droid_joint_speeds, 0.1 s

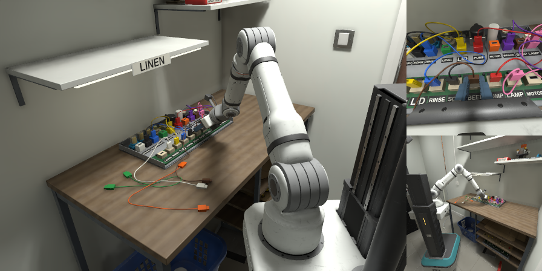R joints 79 45 101 -77 -32 -135, 304 -643 56, 62 -47 -63, -60 -80 1, 21. Torso joints 471. Base. Camera 268 553 651, 1 -88 -47, -100 1 -4

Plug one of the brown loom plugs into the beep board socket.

[0.00, -0.10, 0.03, -0.10, 0.01, 0.11, 1.00, 0.000, 0.000, 0.000, 0.00]
